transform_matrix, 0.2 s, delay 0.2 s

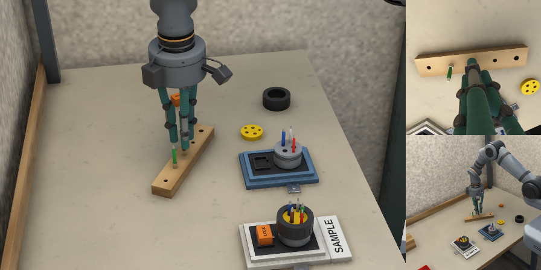R 630 52 925, 0 0 -100, 15 -99 0, 20. Camera 674 1090 1677, -6 -81 -59, -99 11 -4
matrix: 0.988 0.155 0.002 0.630 0.155 -0.988 -0.002 0.052 0.001 0.003 -1.000 0.925; gripper: 0.020

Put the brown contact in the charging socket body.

matrix: 0.988 0.155 0.001 0.630 0.155 -0.988 -0.004 0.052 0.001 0.004 -1.000 0.920; gripper: 0.000
